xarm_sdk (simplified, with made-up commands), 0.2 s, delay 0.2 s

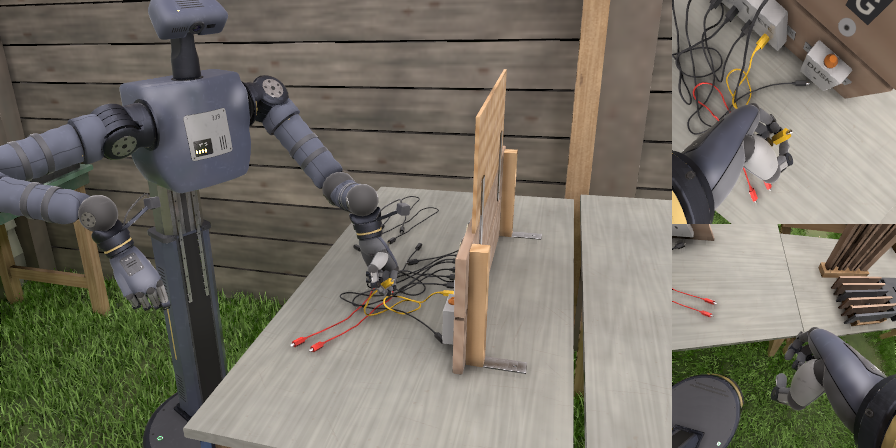R 386 -327 192, -26 33 -91, 95 -8 -30, 13, tips 18 27 106, 17 67 108, 6 43 74, -10 40 66, -21 39 60. L 639 77 127, 37 -61 -70, 1 -75 66, 0, tips 18 -40 106, 20 -49 107, 7 -45 63, -10 -43 55, -22 -42 50. Base. Camera 1512 -835 828, -69 62 -38, 68 73 -5
right.set_servo_cartesian([386.3, -327.4, 192.1, -161.4, -17.2, 79.5])
right.set_gripper_position(119)
right.move_thumb(17.7, 26.9, 106.2)
right.move_index(17.2, 67.4, 107.7)
right.move_middle(6.0, 43.3, 74.2)
right.move_ring(-10.1, 40.3, 65.7)
right.move_little(-21.5, 39.2, 59.7)
left.set_servo_cartesian([639.2, 77.4, 127.3, 136.9, -15.9, 15.0])
left.set_gripper_position(0)
left.move_thumb(18.4, -40.0, 106.1)
left.move_index(19.6, -49.2, 107.1)
left.move_middle(6.5, -45.4, 62.7)
left.move_ring(-10.1, -43.0, 55.2)
left.move_little(-22.0, -42.4, 50.2)
base.move(0.0, 0.0, 0.0)

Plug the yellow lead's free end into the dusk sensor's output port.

right.set_servo_cartesian([386.2, -328.1, 191.7, -161.4, -17.2, 79.5])
right.set_gripper_position(117)
right.move_thumb(17.6, 27.1, 106.2)
right.move_index(17.4, 67.4, 107.9)
right.move_middle(5.7, 43.7, 74.4)
right.move_ring(-10.2, 40.6, 65.9)
right.move_little(-21.2, 39.3, 59.7)
left.set_servo_cartesian([662.7, 108.4, 121.5, 137.2, -16.9, 27.2])
left.set_gripper_position(2)
left.move_thumb(20.4, -59.0, 93.2)
left.move_index(23.6, -33.2, 94.1)
left.move_middle(6.5, -45.4, 62.9)
left.move_ring(-10.3, -42.6, 55.4)
left.move_little(-21.4, -41.8, 50.7)
